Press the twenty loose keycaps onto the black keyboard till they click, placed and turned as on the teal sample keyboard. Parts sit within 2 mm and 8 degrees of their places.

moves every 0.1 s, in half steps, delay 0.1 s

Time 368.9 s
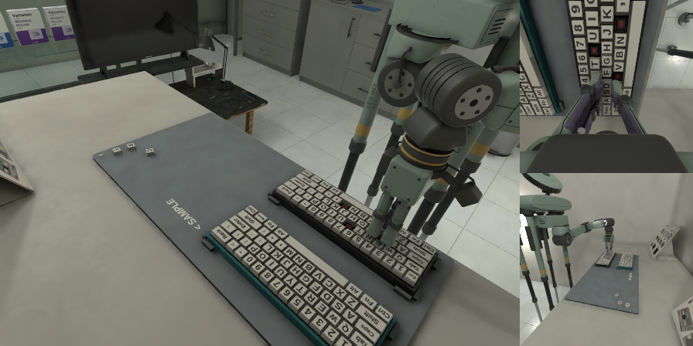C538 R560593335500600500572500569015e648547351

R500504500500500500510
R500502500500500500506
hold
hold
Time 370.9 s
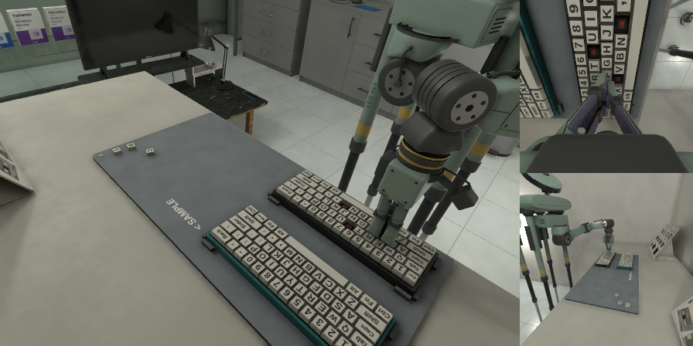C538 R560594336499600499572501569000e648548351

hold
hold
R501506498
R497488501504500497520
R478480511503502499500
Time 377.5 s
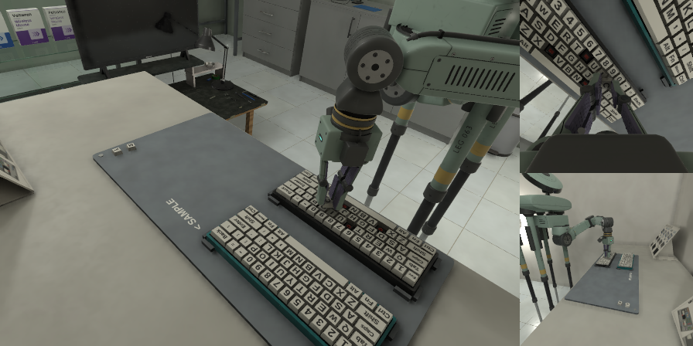C538 R545590349500600500403500475015e638530350

R580502462500432500500
R558502470500450500500
R537500482501466498500e526488528
R519500490499482497500
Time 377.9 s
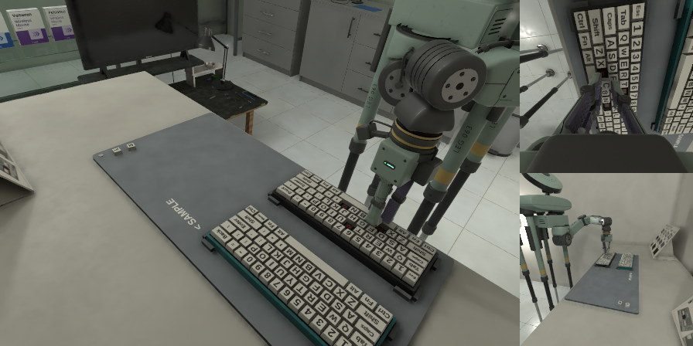C538 R560590341499600500425499434015e650529359

hold
hold
hold
hold
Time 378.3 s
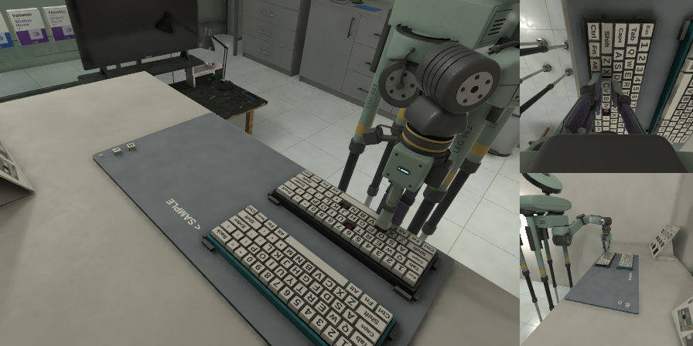C538 R562590341500600500428500430015e650529360

R499508502
R496514503
R497514501
R499510502
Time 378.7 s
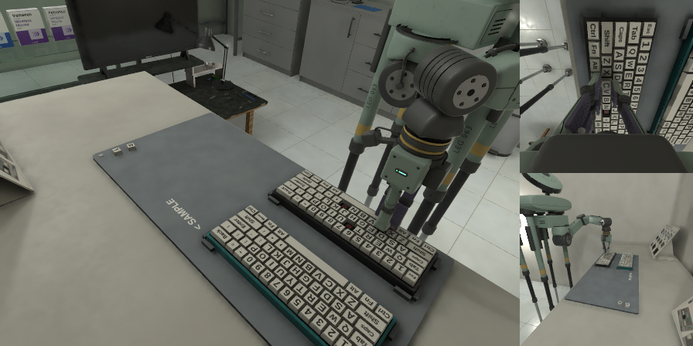C538 R562592341500600500428500430015e650529359

R500506500
R500504500500500500506
hold
hold
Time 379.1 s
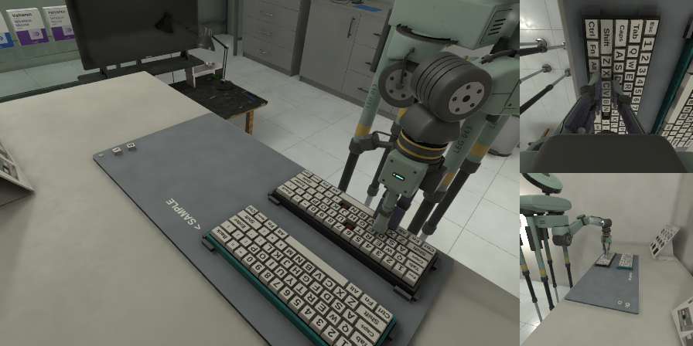C538 R562594341500600500428500430016e650530359

hold
hold
R501494498
R501490498500500500479
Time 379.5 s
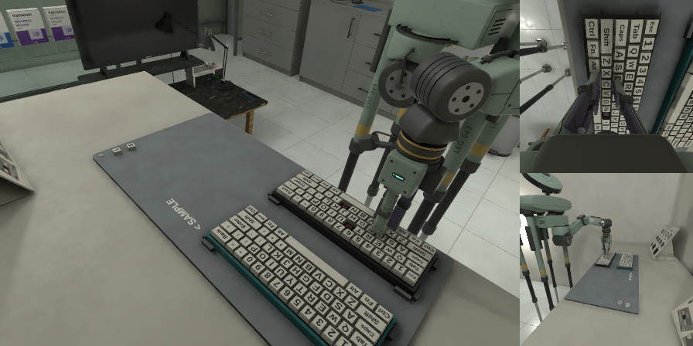C538 R562593341500600500428500430021e650530359

hold
R500498500
hold
hold
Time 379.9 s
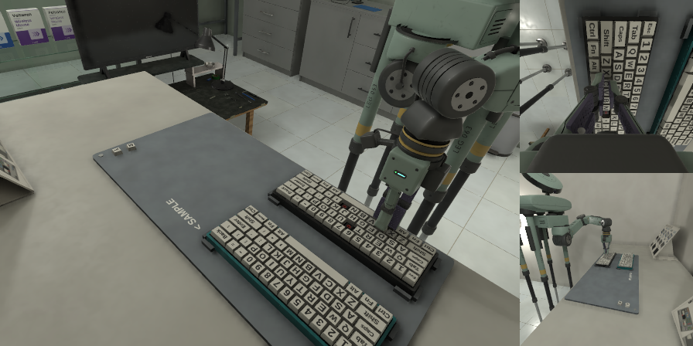C538 R562592341500600500428500430000e650529359

hold
R500502500
R500510500
R500518500
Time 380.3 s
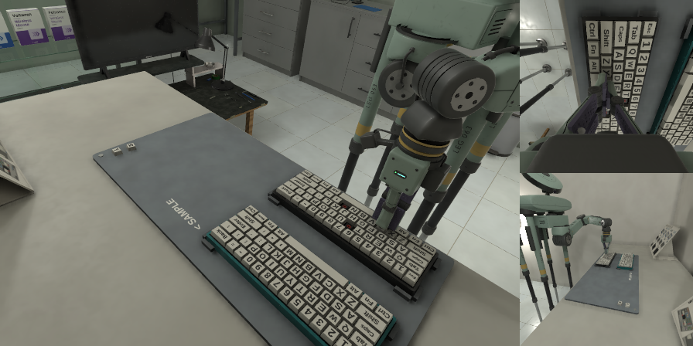C538 R562593341500600500428500430000e650530359

R500520500
R500520500
R500524500
R500528500
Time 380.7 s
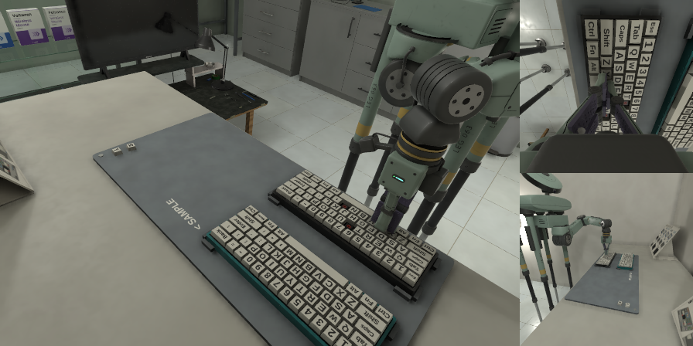C538 R562594341500600500428500430000e650531359

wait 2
R500508500
R497490501500502500520
R479480509500508500500e484486491
R454480520500516500500e464504466
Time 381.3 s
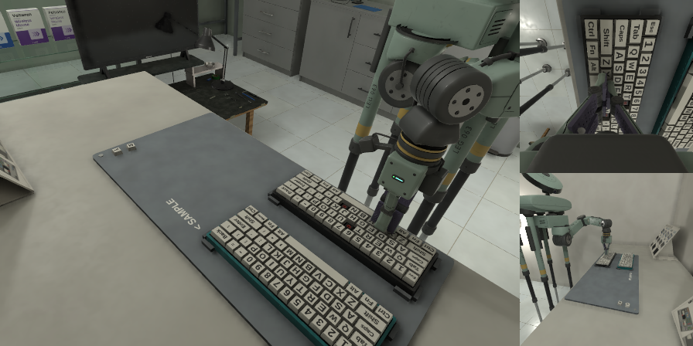C538 R561593341500600500427500431000e649530358

R424490531500526500500e436522442
R401498539500534500500
R388498545500540500500
R383498547500542500500
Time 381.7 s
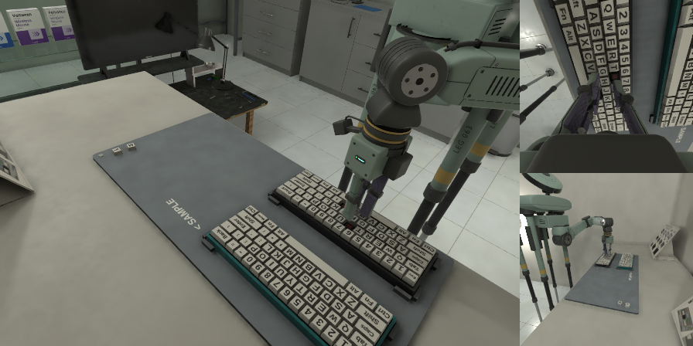C538 R540591350500600500412501452026e630532345

R383500547499540502500
R384502548499540502500e375494470
R381500551499542502500e369496480
R383500547501540503500e371502490
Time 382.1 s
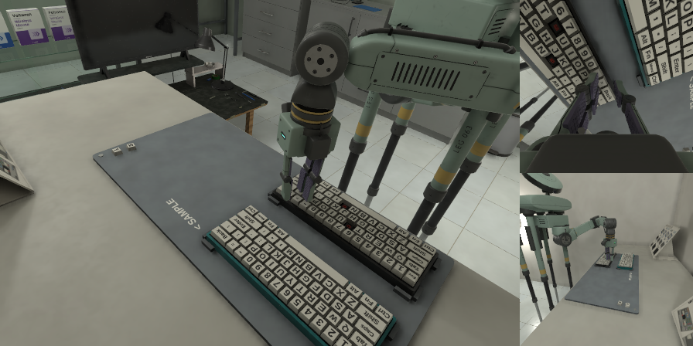C538 R514591360501600500402501481026e601531338

R383502547502542501500e373508498
R380502548501542503500e370510508
R380502548499542502500e373512519
R382500549499542502500e377514528
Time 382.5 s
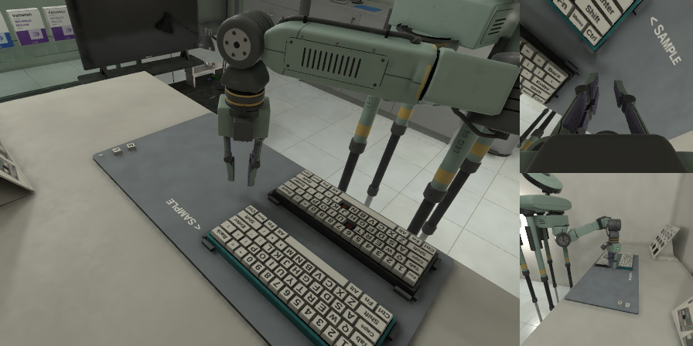C538 R488591371501600500401501512026e573533339

R383502547499540502500e384516536
R383502547501540503500e385516546
R383502547501542503500e389516555
R384502545499542502500e393514566
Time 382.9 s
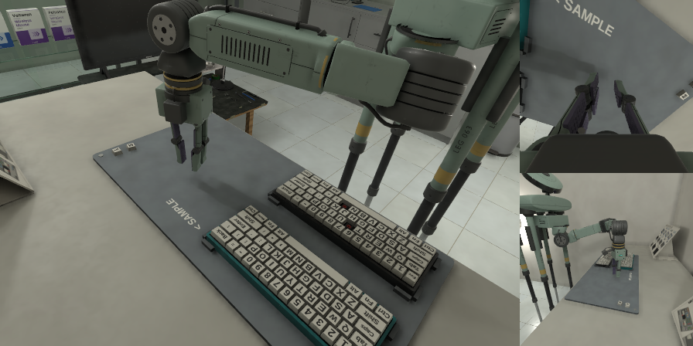C538 R463591382501600500409501542026e547537350

R382504544499540502500e395510579
R382504544501540503500e401510589
R396502539500536504500e419512585
R414502532498530504500e431514583
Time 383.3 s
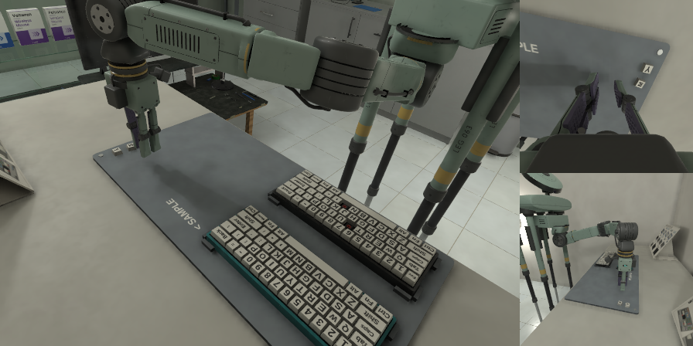C538 R441592391501600501424501565026e525539369

R437502522499522502500
R458502513499514502500
R477500504
R494500499499502502500
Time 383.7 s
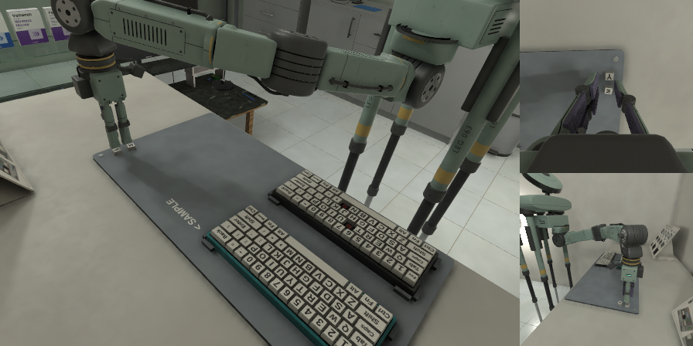C538 R429592396501600500434501575026e516541381

hold
hold
hold
R498516499
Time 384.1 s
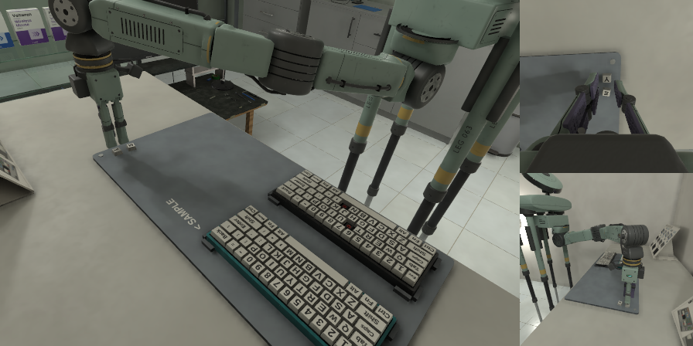C538 R428592395500600500434501575026e517541380

R499530497
R501534498
R501524498
R500516500
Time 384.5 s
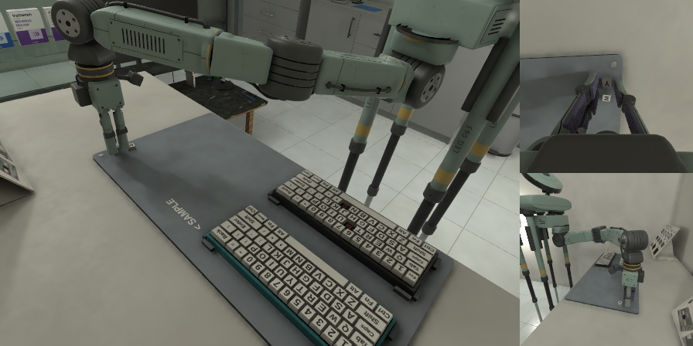C538 R428597395500600500434500575026e517545379

R500510500
hold
hold
R500498500502500501487
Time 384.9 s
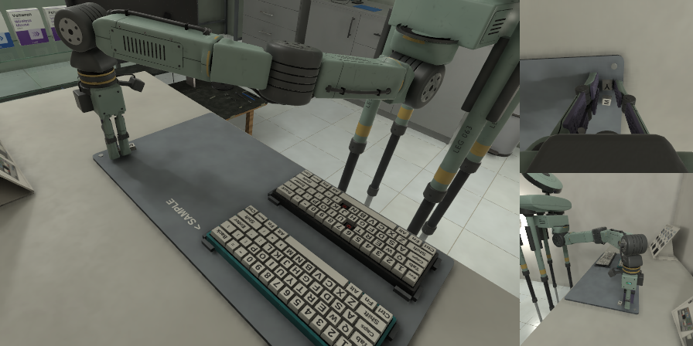C538 R428599395500600500434500575026e517545379

hold
R500500500500500500500
hold
hold
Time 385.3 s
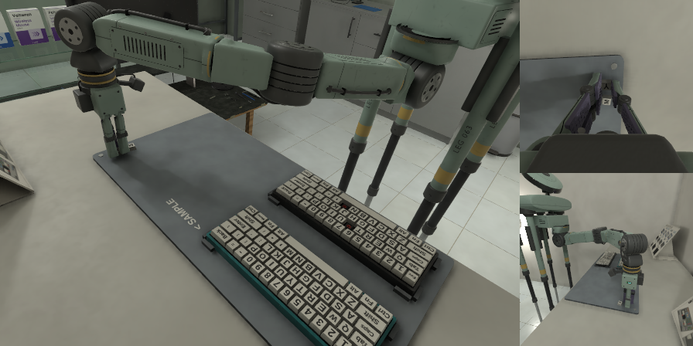C538 R428599395500600500434500575015e517545378

hold
R500480500
R504460497500502500500
R522454489500516500500e517470482
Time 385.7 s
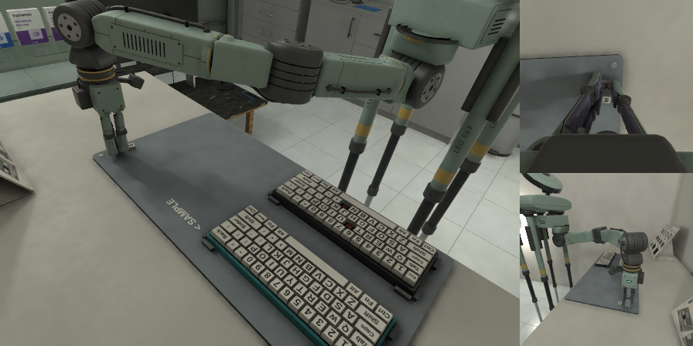C538 R429595395500600500435500576015e517543379

R546464480500534500500e539470451
R574476465500554500500e562478420
R595490456500572500500e580488405
R611496447501584498500e595492402
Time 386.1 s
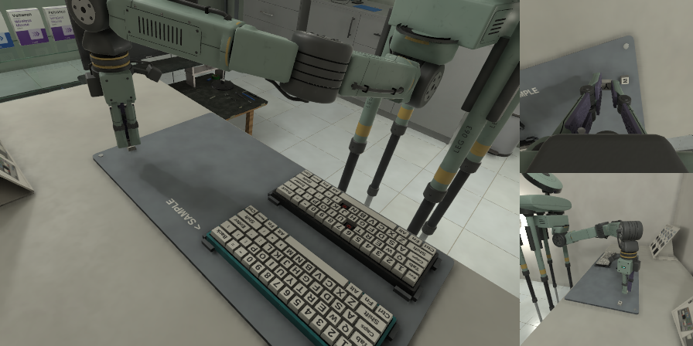C538 R443589389499600500467500595015e530538363

R619498447501588498500
R621502446501590498500
R619502447501588498500e608512429
R619502447499588497500e608512441
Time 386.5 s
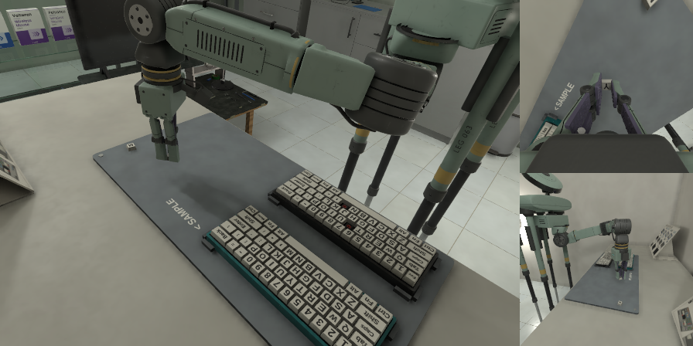C538 R472589376499600500539501592015e553539345

R620500448499590497500e613516448
R619500447502590496500e613522457
R619502447502590496500e615528465
R619502447501588498500e624510477
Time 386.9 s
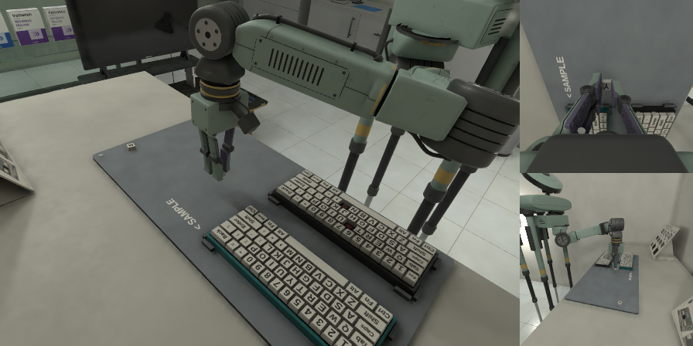C538 R497589364499600500588501548015e578544335

R617502446499588497500e628500488
R618502448499588497500e626500499
R618504448501588498500e629500510
R619502447501588498500e631502520
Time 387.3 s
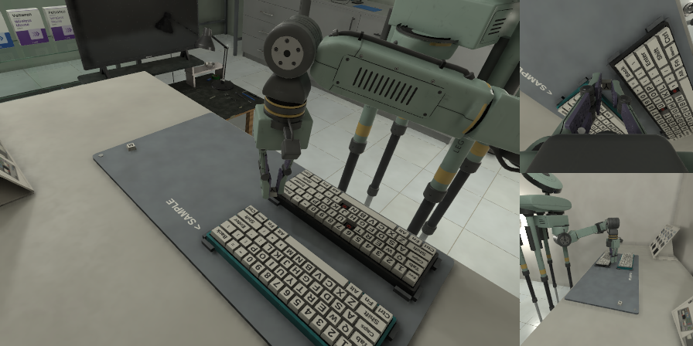C538 R523590353499600500599501485015e607544335

R616502448501586498500e625500530
R607502452499580497500e610506533
R588502460498568499500e592496537
R561502472500546500500e563494530
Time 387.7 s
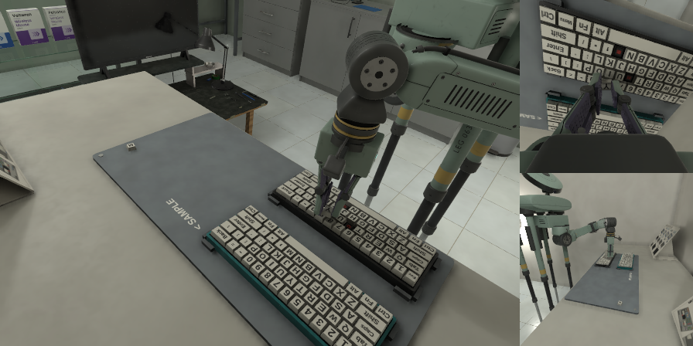C538 R542590344499600500579501439015e631545342

R540502481501530498500e538500519
R519500490501516498500
hold
hold
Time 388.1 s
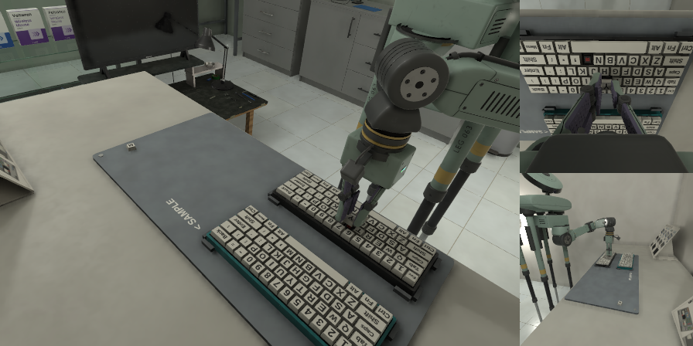C538 R547590342500600500569500428015e637545345

R500500500498500499500
hold
hold
R500508500
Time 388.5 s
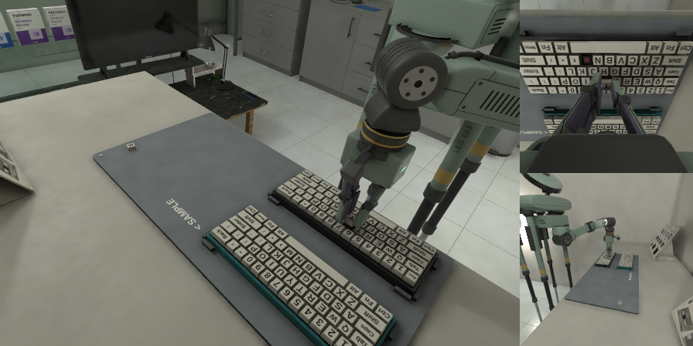C538 R548590342500600500569500428015e636545345

R502514501
R503514499
R501510498
R500506500
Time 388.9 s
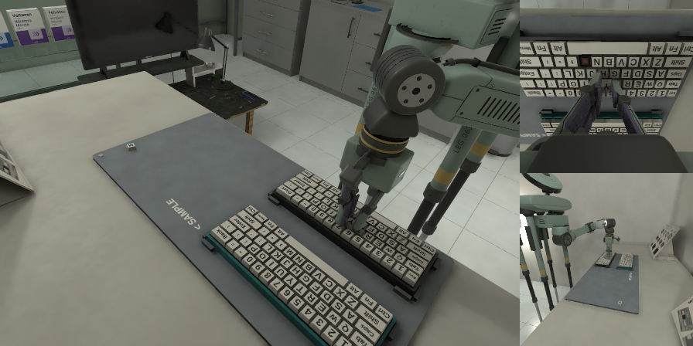C538 R548593342500600500569500428015e637546345

R499504502500500500506
hold
hold
hold
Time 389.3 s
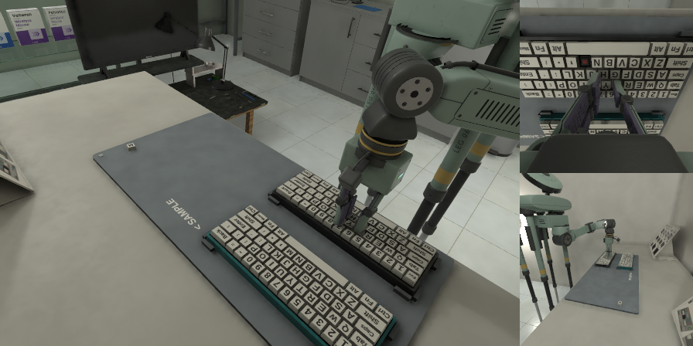C538 R548593342500600500569500428021e637547344

hold
R500494500
R500490500500500500479
hold
hold
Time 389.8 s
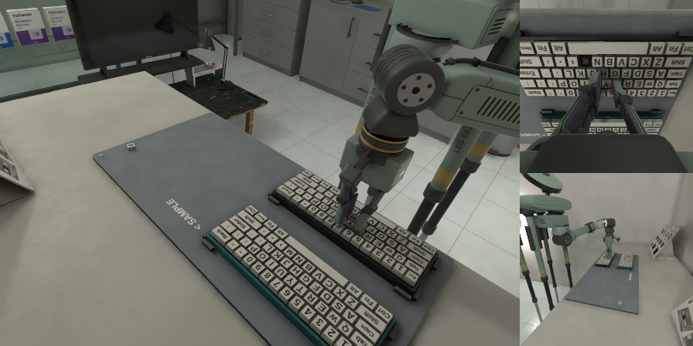C538 R548592342500600500569500428010e637546344

hold
hold
hold
hold
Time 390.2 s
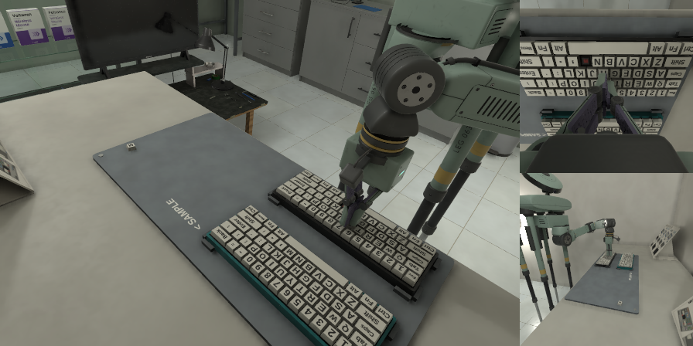C538 R548592342500600500569500428000e637546344

R500508500
R500518500
R500522500
R500520500
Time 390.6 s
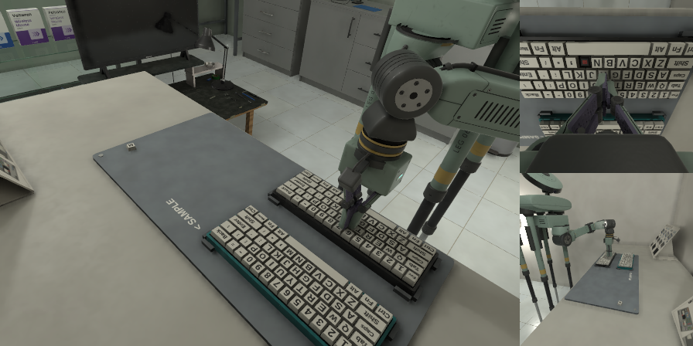C538 R548594342500600500569500428000e637547344

R500524500e502504501
R500528500
hold
hold
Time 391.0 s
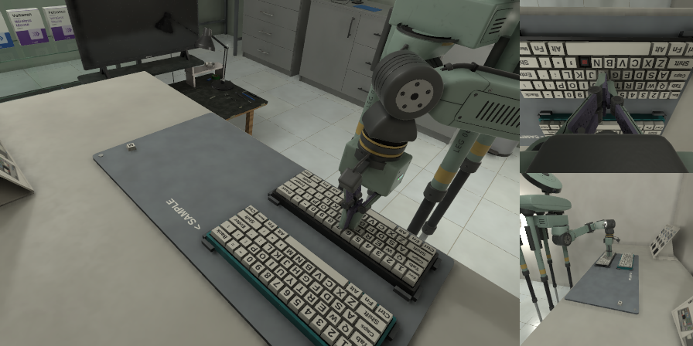C538 R548594342500600500569500428000e637547344

R500508500
R496490503500500500520
R478480511500492500500
R456480521500484500500e457472483
R430490536500476500500e431466476
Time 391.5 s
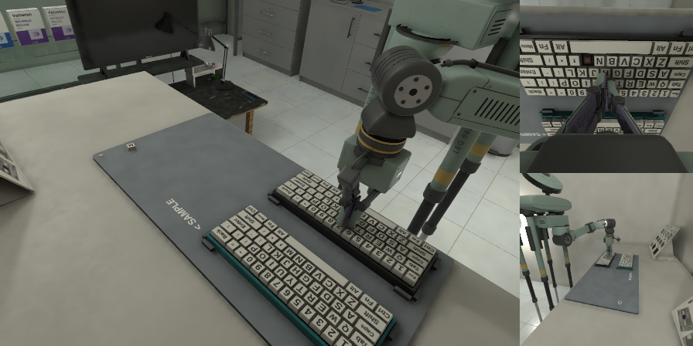C538 R545592344500600500572500431008e632544343

R408496547500468500500e406466471
R397498555500464500500e389466473
R391500556500462500500e381466480
R388502557500462500500e379470488
